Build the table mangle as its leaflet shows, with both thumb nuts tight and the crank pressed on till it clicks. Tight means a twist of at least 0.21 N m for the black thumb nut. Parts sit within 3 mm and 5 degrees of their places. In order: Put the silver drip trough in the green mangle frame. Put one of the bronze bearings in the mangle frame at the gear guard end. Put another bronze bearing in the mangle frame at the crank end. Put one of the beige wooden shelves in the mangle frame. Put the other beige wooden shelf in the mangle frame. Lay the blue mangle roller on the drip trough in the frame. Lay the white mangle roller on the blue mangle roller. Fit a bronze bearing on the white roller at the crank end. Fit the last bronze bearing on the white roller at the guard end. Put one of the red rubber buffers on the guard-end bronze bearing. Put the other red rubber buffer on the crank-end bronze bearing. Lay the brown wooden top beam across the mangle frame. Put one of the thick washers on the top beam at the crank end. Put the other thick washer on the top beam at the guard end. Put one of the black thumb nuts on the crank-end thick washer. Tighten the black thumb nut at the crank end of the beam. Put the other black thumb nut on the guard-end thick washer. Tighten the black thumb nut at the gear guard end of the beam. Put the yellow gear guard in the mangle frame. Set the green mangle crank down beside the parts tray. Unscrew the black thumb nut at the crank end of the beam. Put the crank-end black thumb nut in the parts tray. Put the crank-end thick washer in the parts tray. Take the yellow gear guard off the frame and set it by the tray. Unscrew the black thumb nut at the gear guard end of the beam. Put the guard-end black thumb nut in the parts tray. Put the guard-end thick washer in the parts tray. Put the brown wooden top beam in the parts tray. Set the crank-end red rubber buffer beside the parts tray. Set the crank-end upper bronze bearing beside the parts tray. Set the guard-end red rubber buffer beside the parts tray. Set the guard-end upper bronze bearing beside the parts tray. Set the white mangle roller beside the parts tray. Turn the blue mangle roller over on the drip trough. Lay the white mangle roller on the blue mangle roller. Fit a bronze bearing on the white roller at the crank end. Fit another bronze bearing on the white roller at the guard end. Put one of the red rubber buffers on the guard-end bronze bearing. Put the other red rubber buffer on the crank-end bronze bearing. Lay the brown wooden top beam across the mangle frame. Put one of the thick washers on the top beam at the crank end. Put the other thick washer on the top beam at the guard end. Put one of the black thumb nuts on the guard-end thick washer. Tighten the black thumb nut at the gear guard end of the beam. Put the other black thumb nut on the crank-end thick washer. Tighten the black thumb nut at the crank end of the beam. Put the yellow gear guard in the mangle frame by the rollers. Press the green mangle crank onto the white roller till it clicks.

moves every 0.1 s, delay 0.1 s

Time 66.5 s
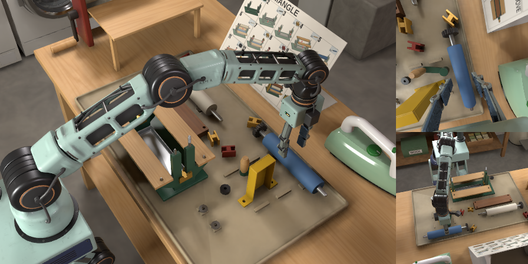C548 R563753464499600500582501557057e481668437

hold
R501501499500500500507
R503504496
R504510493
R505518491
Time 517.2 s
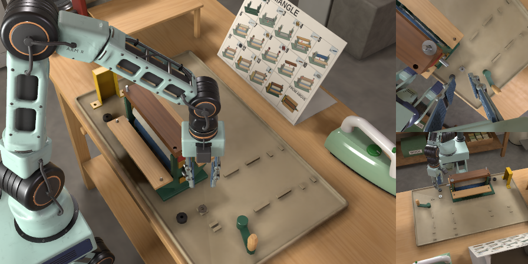C548 R500742424499600500599501514040e429620418

R501524500500482500500
R501524500500482499500
R500524500500482500500
R499523500500483500500e514507510
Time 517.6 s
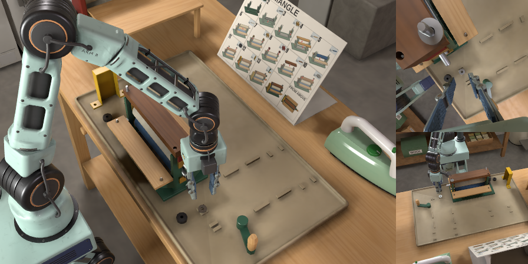C548 R500751424499600500593501537040e435623422

R500521500500485500500
R500516500500488499500
R500512500500491499500
R500509500500494500500
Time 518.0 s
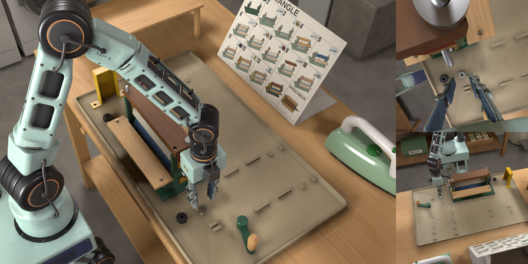C548 R500759424499600500584501554040e440625424

R500507500
R500504500
R500502500
hold
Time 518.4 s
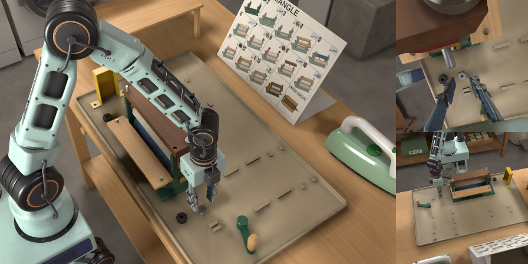C548 R500761424499600500583501556040e442626425

hold
hold
R500507500
R500513500500499500500
R501515500
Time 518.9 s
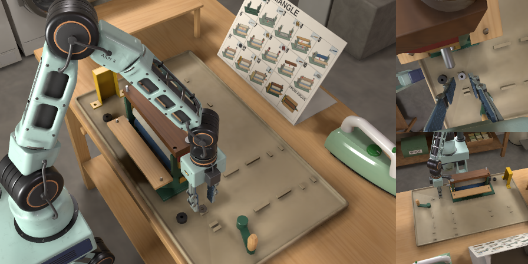C548 R500763424499600500583501556040e444627426

R500513500
R500509500
R500505500
R500503500
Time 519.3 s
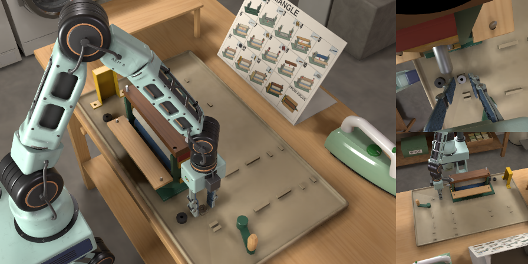C548 R500768424499600500582501557040e447629427

hold
hold
R500500500500500500460
hold
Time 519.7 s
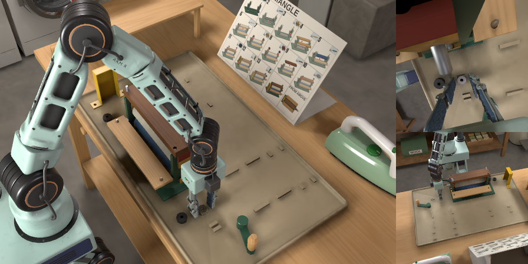C548 R500769424499600500582501557040e447629427

hold
hold
hold
hold
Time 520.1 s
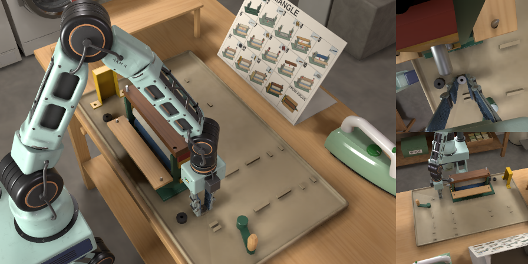C548 R500769424499600500582501557024e447629427

R500499501
R500494501
R500486500
R500472500501502499500
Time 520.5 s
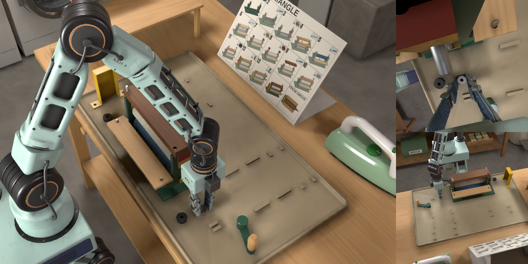C548 R501767424500600500582500557021e445628426

R498463499500506501500
R500459500500509501500
R500453501499511501500
R499449500499511501500
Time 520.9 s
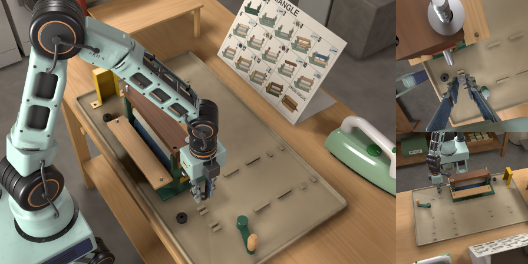C548 R500746424500600500590500545021e433621419

R499448500500512501500
R499448499500512501500
R498448501500512501500
R494450508500512501500
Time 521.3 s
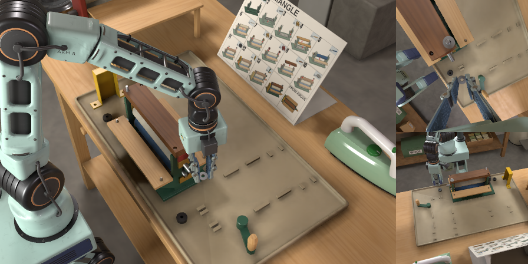C548 R500723425501600501596499528021e422617409

R488455515500512501500
R480467526500512501500
R473481535500512501500
R469493541499512501500
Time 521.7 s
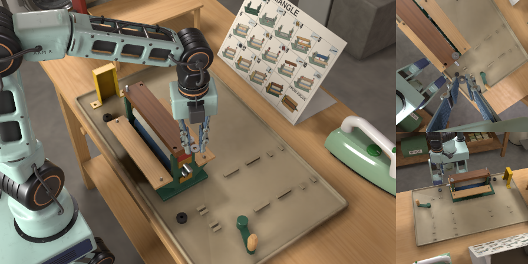C548 R490710437501600500599499510021e414616401

R467500542500512501500
R467503542501512501500
R467503542501512501500
R467503542501512501500
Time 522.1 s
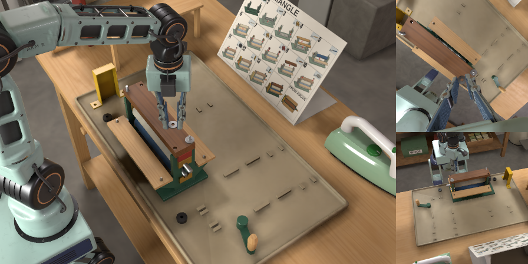C548 R476711455500600499600500492021e412616400

R468504541501512500500
R468503541500512500500
R468503541500512501500
R467503542501512501500
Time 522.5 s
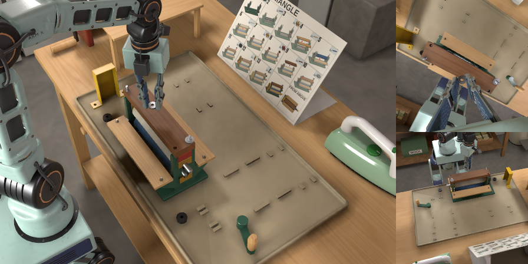C548 R464713470500600498597499476021e412616405

R468503542501511501500
R470503538501511500500
R474503533501510500500
R480504525501507501500
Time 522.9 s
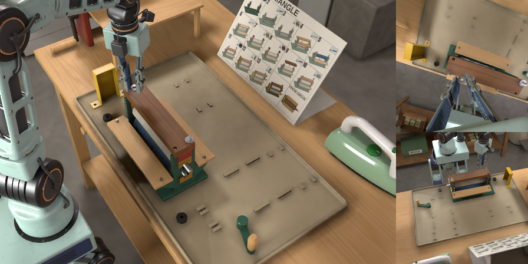C548 R450714488501600499591499460021e413617412

R487506517501504501500
R493507509
R497506503
R500504501
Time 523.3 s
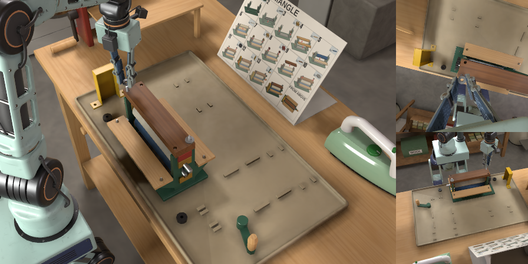C548 R447717492500600500590500457021e414617416

hold
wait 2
R500501499
R500503499
R500504500
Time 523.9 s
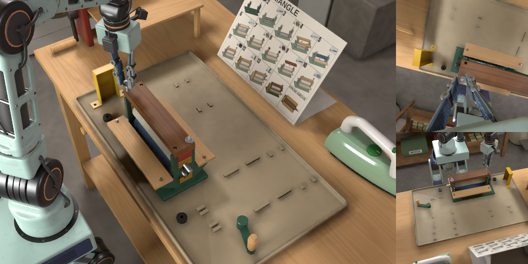C548 R447718492500600500590500457021e414617416

R500505500
R500505500e497501504
R500505500
R499505500
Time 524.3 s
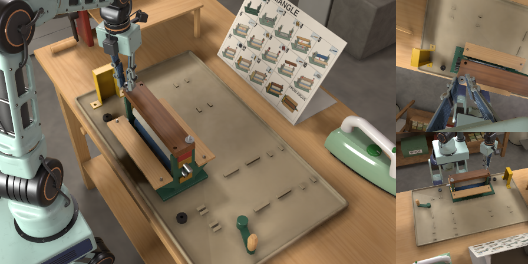C548 R447720492500600500591500458021e413617417

R501506500
R500506500
R500506500
R500505500
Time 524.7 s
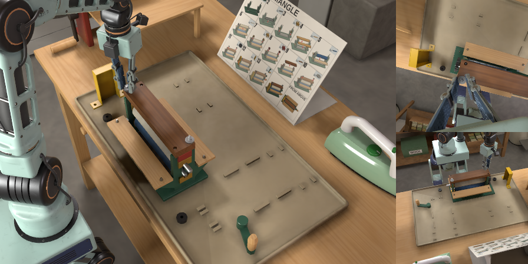C548 R447722491500600499590500457021e413618418

R500504500
R500503500
R500503500
R500500500
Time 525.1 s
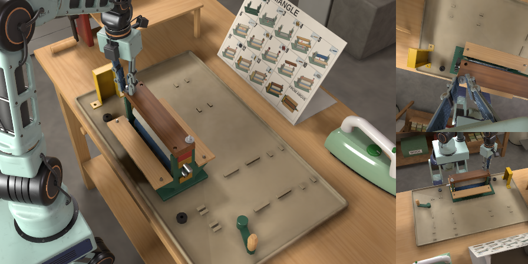C548 R447723491500600499590500457021e413618419

hold
hold
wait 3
R500500500500500500514
R500500500499500500507
